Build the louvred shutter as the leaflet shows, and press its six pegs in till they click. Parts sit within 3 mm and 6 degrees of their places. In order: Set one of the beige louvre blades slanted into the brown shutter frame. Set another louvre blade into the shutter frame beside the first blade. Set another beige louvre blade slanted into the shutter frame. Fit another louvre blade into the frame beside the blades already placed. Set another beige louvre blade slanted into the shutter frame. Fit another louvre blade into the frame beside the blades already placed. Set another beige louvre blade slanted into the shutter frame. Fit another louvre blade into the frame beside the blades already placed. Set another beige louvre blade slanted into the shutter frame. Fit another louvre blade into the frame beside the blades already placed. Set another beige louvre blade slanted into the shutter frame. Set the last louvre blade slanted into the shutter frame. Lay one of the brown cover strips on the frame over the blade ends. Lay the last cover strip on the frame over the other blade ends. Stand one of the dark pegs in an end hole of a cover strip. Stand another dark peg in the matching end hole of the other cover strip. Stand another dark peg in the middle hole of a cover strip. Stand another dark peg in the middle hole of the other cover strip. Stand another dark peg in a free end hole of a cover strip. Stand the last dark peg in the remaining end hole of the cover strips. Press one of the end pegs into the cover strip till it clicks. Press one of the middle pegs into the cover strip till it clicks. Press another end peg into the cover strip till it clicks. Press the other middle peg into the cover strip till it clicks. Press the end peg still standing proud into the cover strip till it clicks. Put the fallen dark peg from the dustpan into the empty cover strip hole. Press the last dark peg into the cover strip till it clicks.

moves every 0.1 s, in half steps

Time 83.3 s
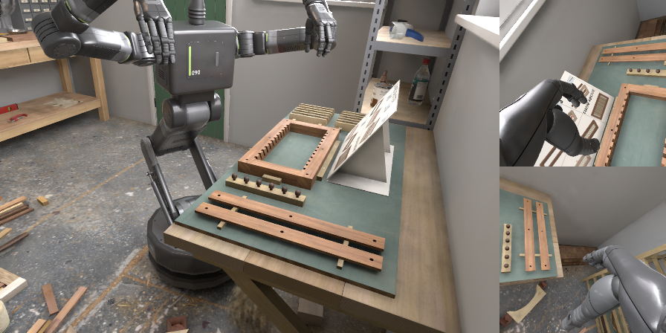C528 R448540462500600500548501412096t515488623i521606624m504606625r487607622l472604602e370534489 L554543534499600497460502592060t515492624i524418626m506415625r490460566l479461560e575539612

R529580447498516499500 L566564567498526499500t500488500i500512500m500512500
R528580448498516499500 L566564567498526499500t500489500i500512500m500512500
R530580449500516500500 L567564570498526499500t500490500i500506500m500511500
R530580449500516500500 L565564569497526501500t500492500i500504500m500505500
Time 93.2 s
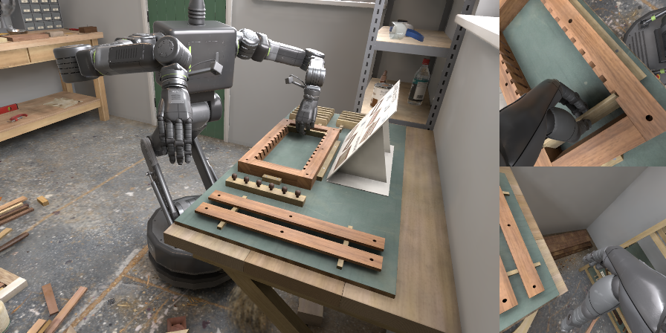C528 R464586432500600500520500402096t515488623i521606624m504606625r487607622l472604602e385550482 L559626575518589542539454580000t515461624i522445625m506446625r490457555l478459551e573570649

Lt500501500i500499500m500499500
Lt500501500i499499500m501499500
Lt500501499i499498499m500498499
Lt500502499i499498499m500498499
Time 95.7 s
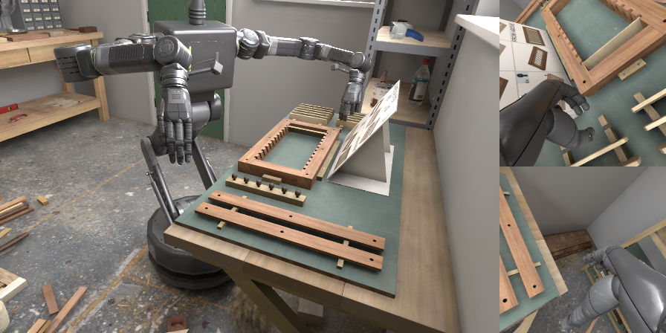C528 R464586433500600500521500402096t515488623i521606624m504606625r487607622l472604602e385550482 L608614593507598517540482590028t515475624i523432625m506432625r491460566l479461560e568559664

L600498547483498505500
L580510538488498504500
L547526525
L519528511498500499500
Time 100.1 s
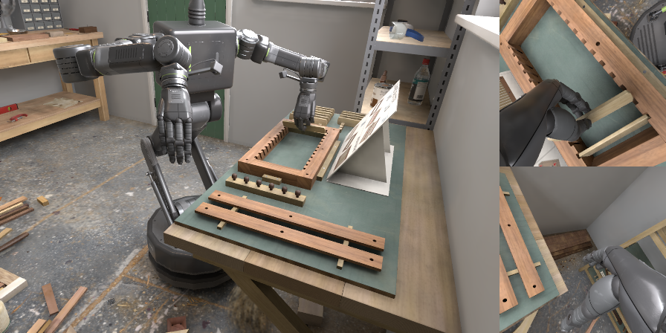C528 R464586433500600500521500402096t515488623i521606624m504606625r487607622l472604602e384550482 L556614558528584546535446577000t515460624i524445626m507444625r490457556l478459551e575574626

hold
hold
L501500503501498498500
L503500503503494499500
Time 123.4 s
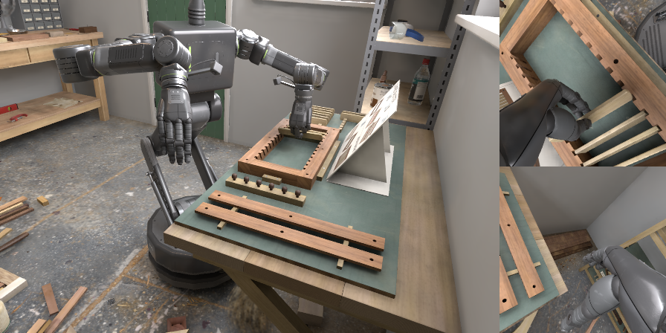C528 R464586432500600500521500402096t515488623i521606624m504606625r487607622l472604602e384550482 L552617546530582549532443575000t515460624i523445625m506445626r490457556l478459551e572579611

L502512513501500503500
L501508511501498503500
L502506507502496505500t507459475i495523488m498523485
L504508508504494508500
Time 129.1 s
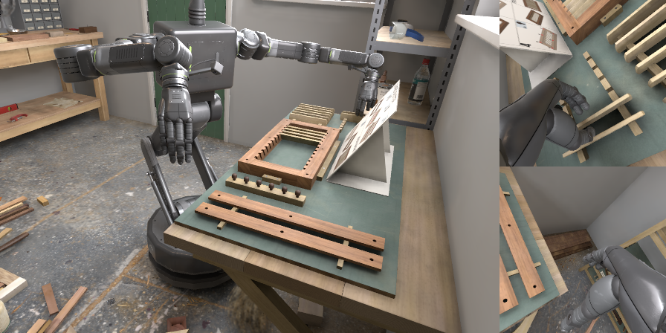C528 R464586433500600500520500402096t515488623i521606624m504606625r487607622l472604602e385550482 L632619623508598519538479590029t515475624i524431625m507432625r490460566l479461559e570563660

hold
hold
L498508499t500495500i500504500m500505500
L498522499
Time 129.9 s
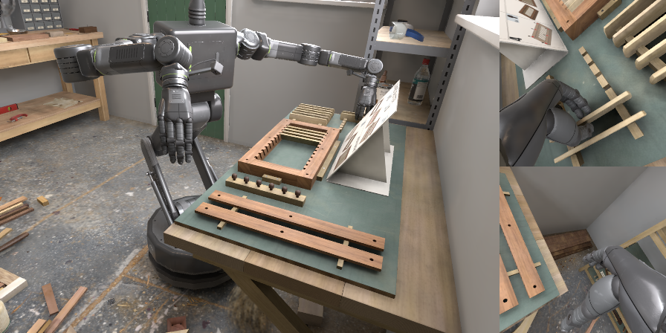C528 R464586433500600500521500402096t515488623i521606624m504606625r487607622l472604602e385550482 L632625622508598519538479590013t515468624i524439625m507440625r490460566l479461559e570565660

Lt500496500i500505500m500505500
Lt500496500i500505500m500505500
Lt500496500i500505500m500506500
Li500505500m500501500
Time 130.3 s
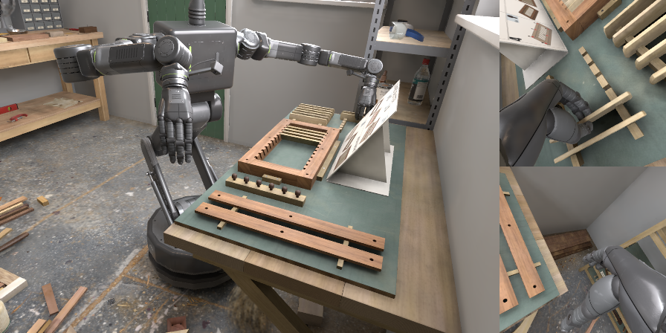C528 R464586433500600500521500402096t515488623i521606624m504606625r487607622l472604602e385550482 L632625622508598519538479590005t515465625i524444626m507445626r490460566l479461559e570565660

Lt500499500m500502499
Lt501482494i498508497m499509495r500500498l500500499
Lt504467484i496515492m498517490r500500497l500500497
L497494501t506457474i494521488m498522486l501500497
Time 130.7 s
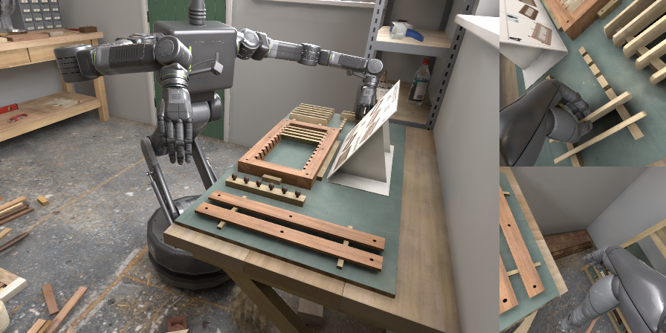C528 R464586433500600500520500402096t515488623i521606624m504606625r487607622l472604602e385550482 L632625622508598519538479590001t515462624i524446625m507446625r490460564l478461557e570565660

L497472501r500500497e504488501
L496446501i494522489m497522487r500500497l501499498e502478507
L481428489t506460476m498523486l501500498e495468521
L459426473503502499500r500500497l500500498
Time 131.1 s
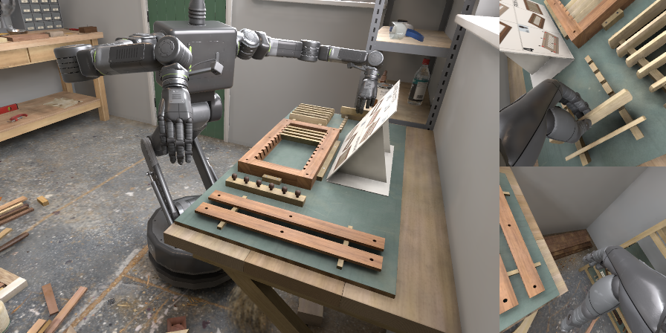C528 R464586433500600500521500402096t515488623i521606624m504606625r487607622l472604602e385550482 L630615621508598519538479590000t515460623i523445626m507445626r490460561l479460555e569561662

L433446456505502498500t506462477i495524487l500500498
L414476443506502496500
L403494437505500498500r500499497l500499498
L403496437505500498500
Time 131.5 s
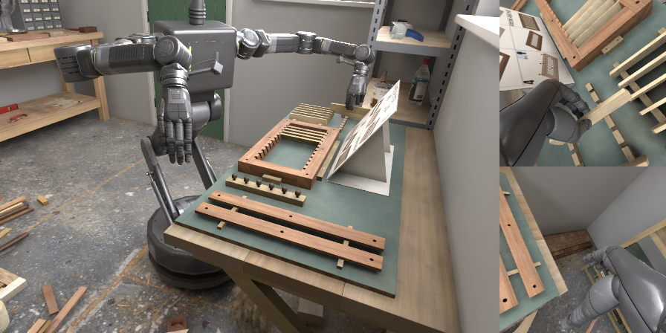C528 R464586433500600500520500402096t515488623i521606624m504606625r487607622l472604602e385550482 L613610609511596524539474588000t515460623i523445626m507446626r490459558l478460552e565554670

L406496436505500498500
L407496434505502498500
L412496429506502496500r500499499l500499499
L414496424506500496500
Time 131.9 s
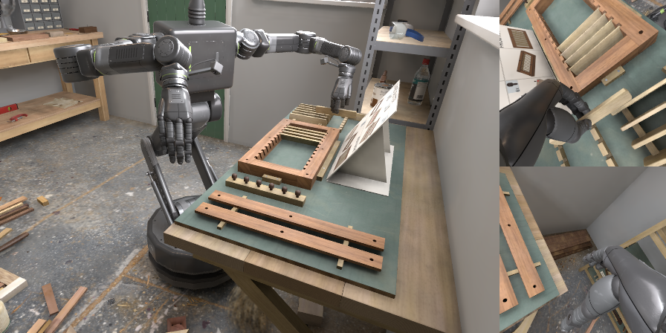C528 R464586433500600500520500402096t515488623i521606624m504606625r487607622l472604602e385550482 L594610595514595528539468587000t515460623i523445626m507446626r490459557l478459551e565553671

L419496421506500496500
L423496418506502496500r500498499
L428498414506502494500
L430498410508500494500e531554409
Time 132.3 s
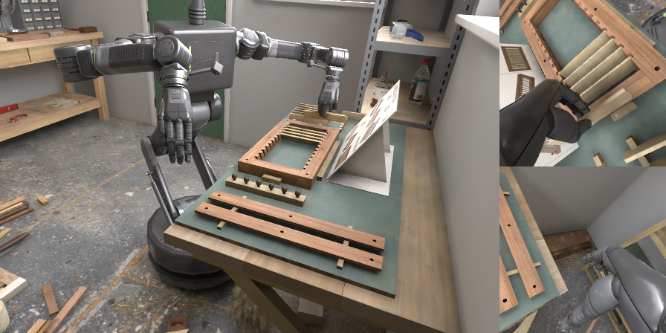C528 R464586433500600500520500402096t515488623i521606624m504606625r487607622l472604602e385550482 L579610578518593533538463585000t515460623i523445626m507446626r490457556l478458551e570563659

L431498411508500494500
L431498411508502494500
L431498413508502494500
L431498413508502494500
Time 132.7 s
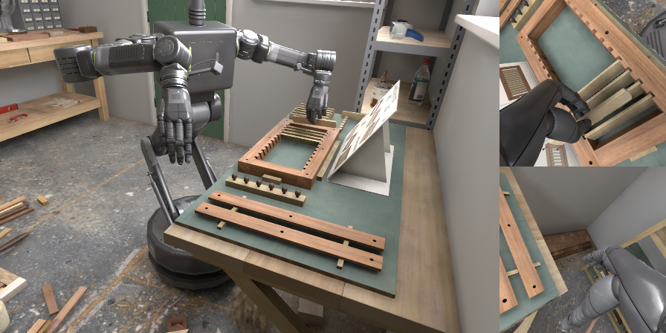C528 R464586432500600500521500402096t515488623i521606624m504606625r487607622l472604602e385550482 L565609560522590538537456582000t515460623i523445626m507446626r490457556l478458551e575573637

L431498411508502494500
L431500411508502494500
L431500413509502493500t505462478m497524485
L436504421506500494500e478494393
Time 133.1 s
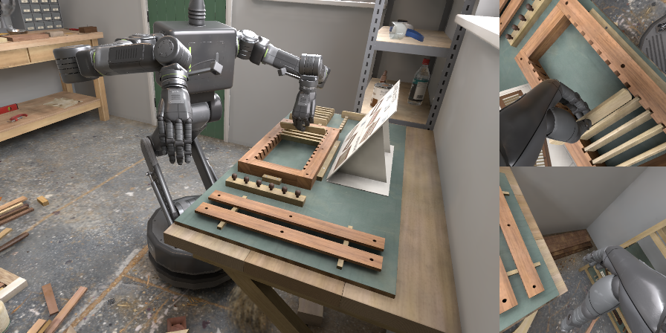C528 R464586432500600500520500402096t515488623i521606624m504606625r487607622l472604602e384550482 L551610541527586544536449578000t515461623i523445626m507446626r490457556l478458551e572577610

L458514450504500495500e488484437
L482526483e495492479
L497522501500500500500
hold
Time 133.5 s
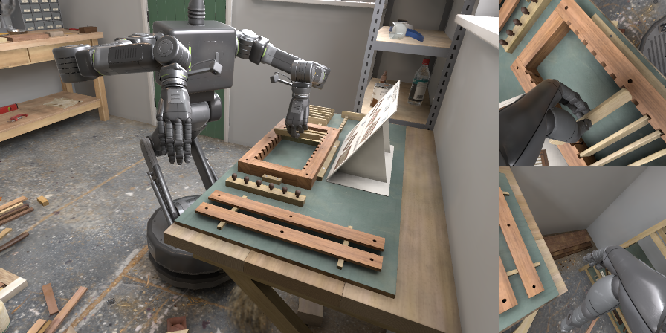C528 R464586432500600500521500402096t515488623i521606624m504606625r487607622l472604602e384550482 L547614536528584546535447577000t515461623i523445625m507446626r490457556l478458551e570576603

hold
hold
hold
hold
hold
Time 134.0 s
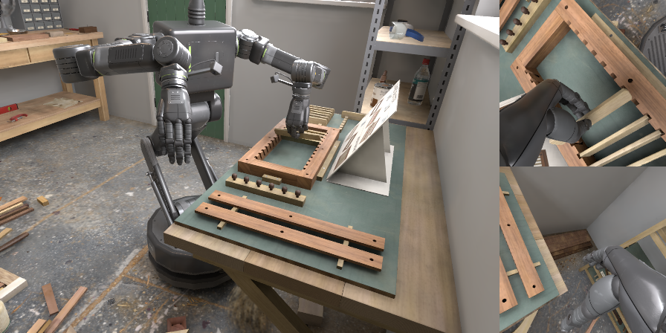C528 R464586432500600500520500402096t515488623i521606624m504606625r487607622l472604602e384550482 L547614536528585545535447577000t515461623i523445625m507446626r490457556l478458551e570576603

L500498506
L502498507
hold
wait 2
L499500502500502500500
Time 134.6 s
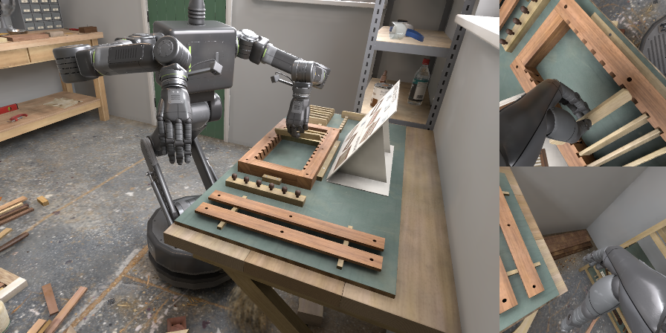C528 R464586432500600500521500402096t515488623i521606624m504606625r487607622l472604602e384550482 L547614537528585545535447577000t515461623i523445625m507446626r490457556l478458551e571576603

L501502504500504500500
L501502504499504502500
L501504504497504501500
L504508508t505463479m497524484
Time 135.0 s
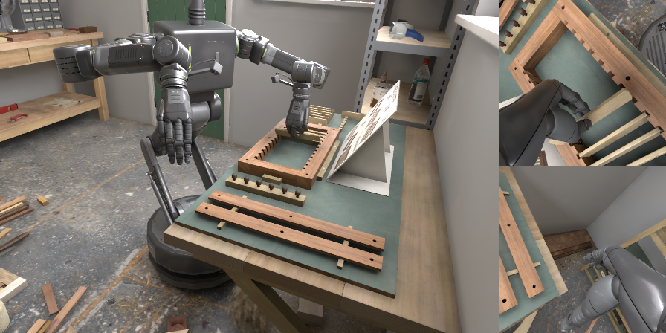C528 R464586432500600500521500402096t515488623i521606624m504606625r487607622l472604602e384550482 L548615537529585544537448577000t515461623i523445625m507446626r490457556l478458551e571576604

L504512512
L504514514
L504514514
L502512511
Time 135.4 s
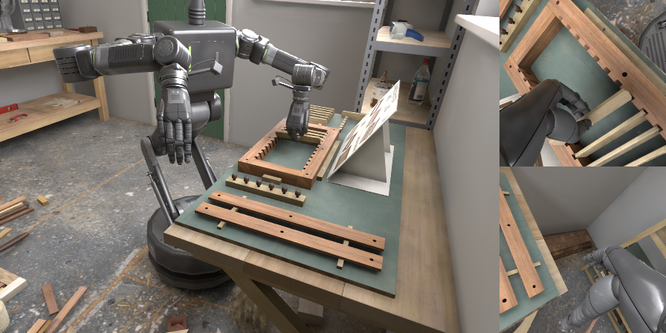C528 R464586432500600500521500402096t515488623i521606624m504606625r487607622l472604602e384550482 L548618539529585544538448577000t515461623i523445625m506446626r490457556l478458551e571578607

L501510509501498503500
L501508509502496505500
L504508508504494508500
L505512510504494508500
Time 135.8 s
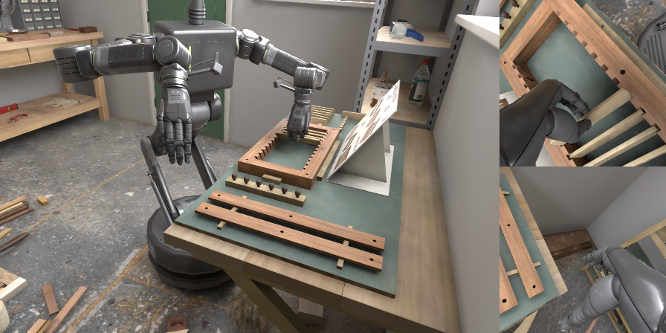C528 R464586432500600500520500402096t515488623i521606624m504606625r487607622l472604602e384550482 L549620541525585546537448577000t515461623i523445625m506446626r490457556l478458551e571579609

L506516515502496505500
L507520517501498503500
L507520517
L504514514
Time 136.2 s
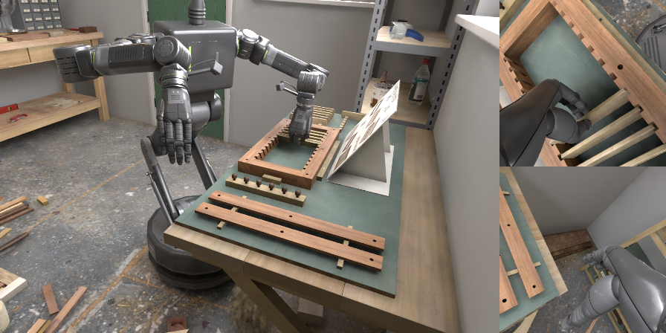C528 R464586432500600500521500402096t515488623i521606624m504606625r487607622l472604602e384550482 L550624543522585548537448577000t515461623i523445625m506446626r490457556l478458551e571580612

hold
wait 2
Lt502480492i498513495m499513493
Lt500501500i500501500m500501500
Li500499500m500499500
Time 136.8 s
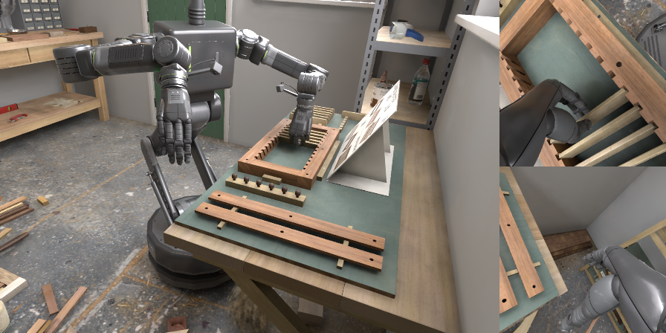C528 R464586432500600500520500402096t515488623i521606624m504606625r487607622l472604602e384550482 L551625544522585547537448577002t515462624i523444626m507445626r490457556l478458551e571581613

Lt500501500i499499500m499499500
Lt500501499i499498499m499498499
L499498502t500502499i500498499m500498499
Lt500509500i500492499m500491499r500502504l500501503
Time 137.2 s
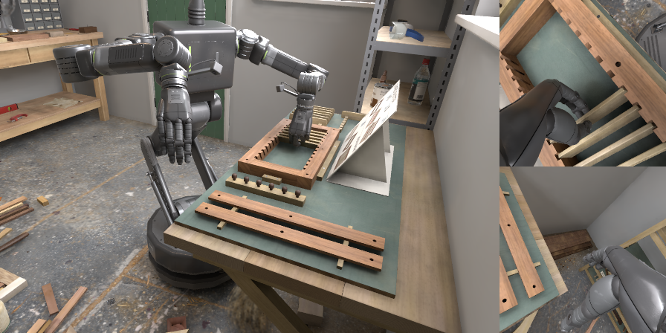C528 R464586432500600500521500402096t515488623i521606624m504606625r487607622l472604602e384550482 L551625544522585548537448577007t515464623i522442625m506442626r490457556l478458551e571581613

Lt500511501i501489500m500488499r500501503
Li501492500m500491499r500502507l501502506
Lm500496500r500501504
Lr500500504l500500503
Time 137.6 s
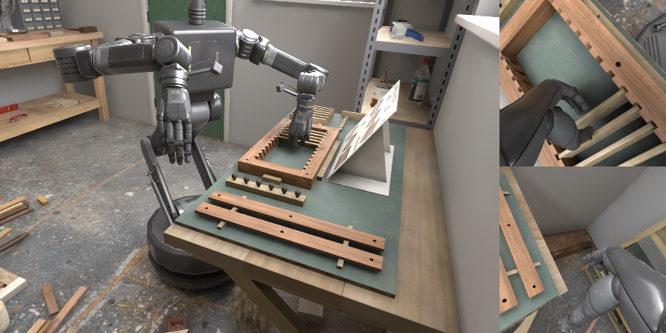C528 R464586432500600500521500402096t515488623i521606624m504606625r487607622l472604602e384550482 L551625544522585548537448577027t515473624i523432625m507431625r490459562l479461557e571581613

Lr500500502l500500502
Lr500500502
hold
L497488497r500501502l501500501
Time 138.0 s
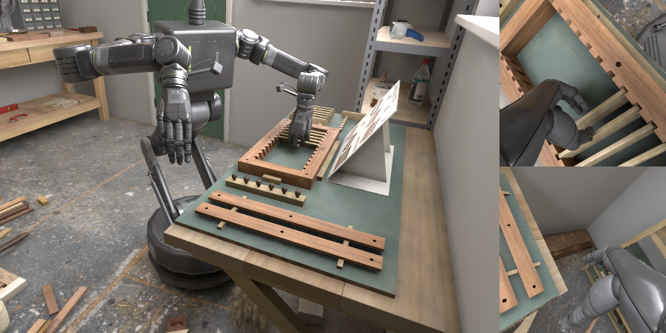C528 R464586432500600500521500402096t515488623i521606624m504606625r487607622l472604602e384550482 L551625544522585548537448577028t515474624i524432625m507431625r490459565l478461558e571581612

L492468487
L505452493497500501500
L531450521495500502500
L558462554495500502500
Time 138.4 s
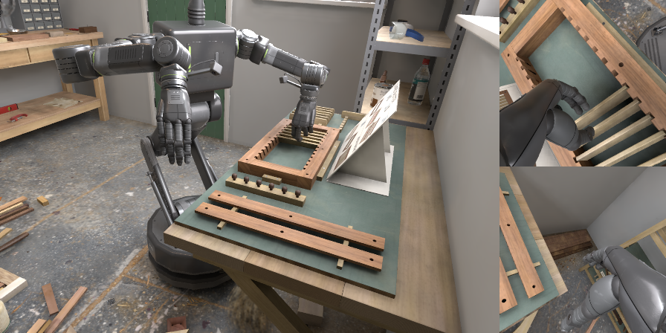C528 R464586432500600500521500402096t515488623i521606624m504606625r487607622l472604602e384550482 L554616545521586546537450578028t515474624i524432625m507431625r490460566l479461559e573578613

L572480574493498502500
L576494581492498504500
L576498581494500504500
L576496581495500502500
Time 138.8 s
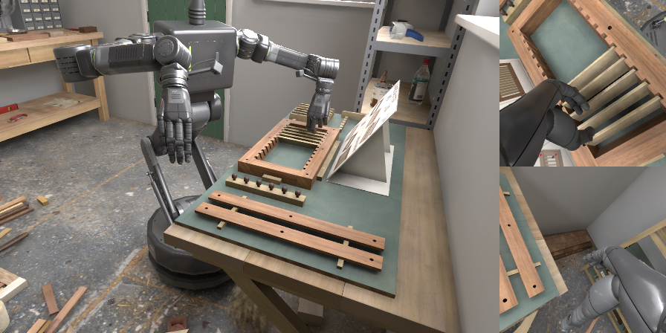C528 R464586433500600500521500402096t515488623i521606624m504606625r487607622l472604602e384550482 L570615561519589542538454580028t515474624i524432625m507431625r490460566l479461559e575573633

L576494581493498502500
L575496583493498502500
L575496583492500504500
L576496581492500504500
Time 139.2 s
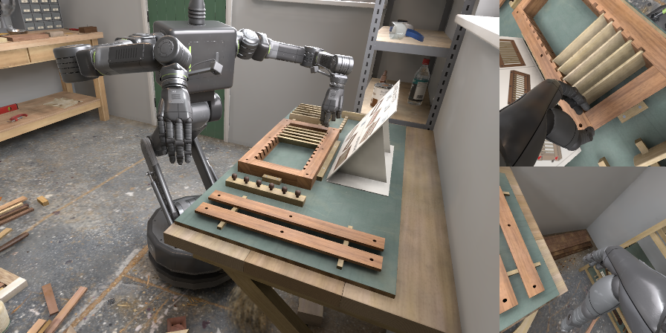C528 R464586433500600500521500402096t515488623i521606624m504606625r487607622l472604602e384550482 L585615578516592537539460583028t515474624i524432625m507431625r490460566l479461559e572567652

L576496581495498502500
L576496581495498502500
L572496580493500502500
L574494581493500502500
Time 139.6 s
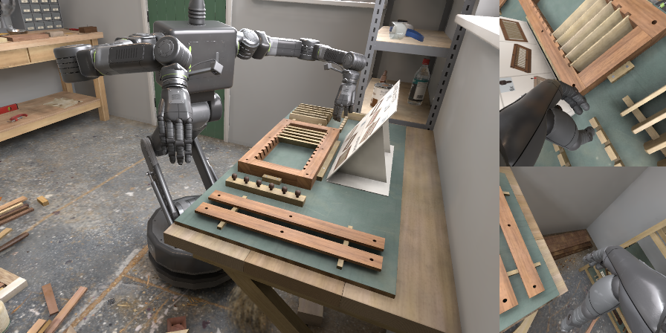C528 R464586432500600500520500402096t515488623i521606624m504606625r487607622l472604602e385550482 L599614592514593533539464585028t515474624i524432625m507431625r490460566l479461559e569560663

L574494581493498502500
L576496581493498502500
L574496581495500502500
L574496581495500502500
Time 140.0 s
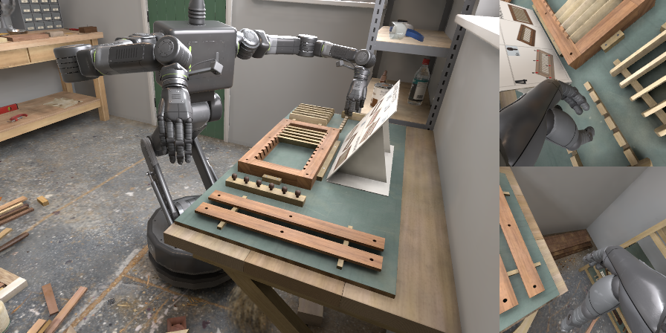C528 R464586433500600500521500402096t515488623i521606624m504606625r487607622l472604602e385550482 L615614609512595529538469587028t515474624i524432625m507431625r490460566l479461559e567556667

L574496581493500502500
L572496578493500502500
L574498581495500502500
L558512565497500501500e519520458
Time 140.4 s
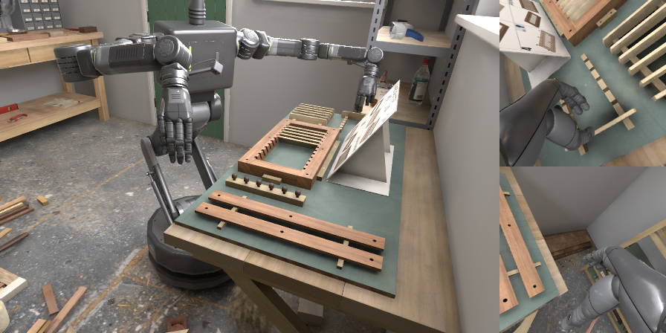C528 R464586433500600500521500402096t515488623i521606624m504606625r487607622l472604602e385550482 L633614627510597523539475589028t515474624i524432625m507431625r490460566l479461559e569560663

L532528536497500501500
L512526515
L501514503
hold
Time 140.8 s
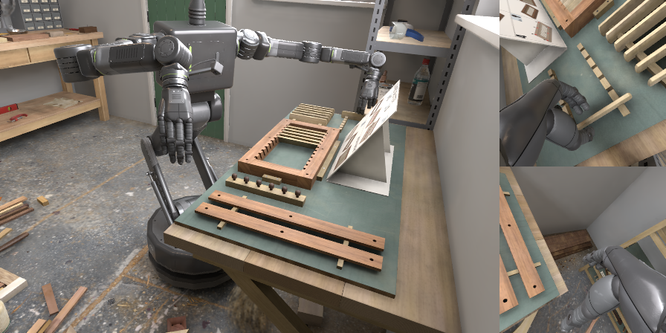C528 R464586433500600500521500402096t515488623i521606624m504606625r487607622l472604602e384550482 L636619630509597522539476589028t515474624i524432625m507431625r490460566l479461559e571562658

hold
L497496501
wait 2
L496496499
L497494497
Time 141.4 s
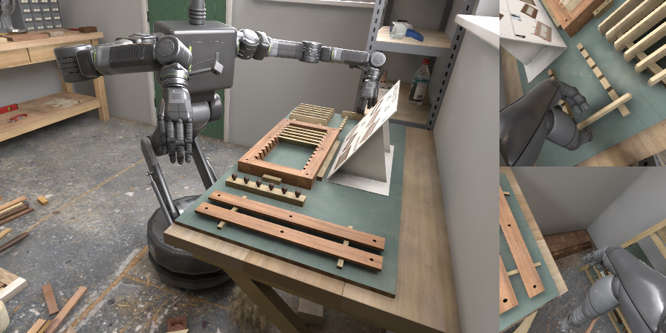C528 R464586433500600500521500402096t515488623i521606624m504606625r487607622l472604602e385550482 L636619630509597522539476589028t515474624i524432625m507431625r490460566l479461559e571562659

hold
hold
hold
L496510501t500496500i500504500m500505500
L496524501500498500500
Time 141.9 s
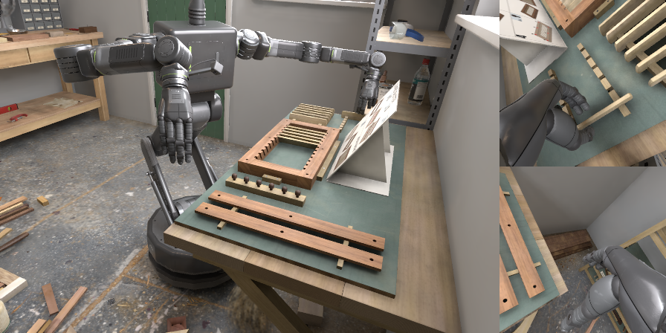C528 R464586433500600500520500402096t515488623i521606624m504606625r487607622l472604602e385550482 L636619630509597522539476589026t515474624i524433625m507432625r490460566l479461559e571562659

L497530501i500504500m500505500
L497526501t500497500i500504500m500505500
L497514501t500497500i500504500m500505500
Li500504500m500505500
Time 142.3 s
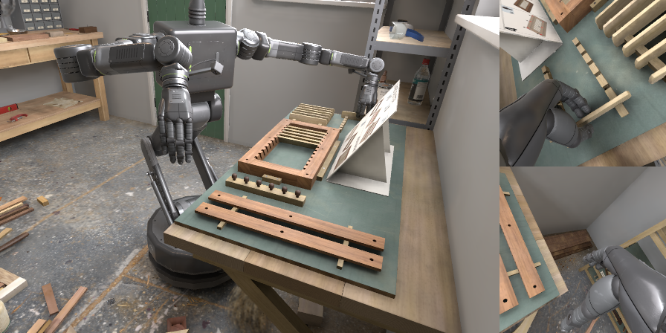C528 R464586433500600500521500402096t515488623i521606624m504606625r487607622l472604602e385550482 L635625630509597523538476589015t515469624i524438625m507439625r490460566l479461559e571564658

Lt500497500i500504500m500505500
Lt500497500i500504500m500505500
Lt500497500i500505500m500505500
Lt500496500i500505500m500506499
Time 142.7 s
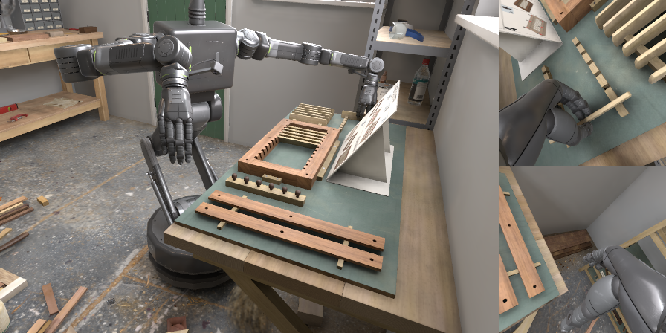C528 R464586433500600500520500402096t515488623i521606624m504606625r487607622l472604602e385550482 L635625630509597522538476589007t515466624i524443625m507444626r490460566l479461559e571564658

Lt500501500i500505500m500500499
Lt500499500i500501500m499502499
L497498501t502483494i498507497m499509496r500500499l500500499
L497494501t504466484i496514492m498517491r500500497l500500497
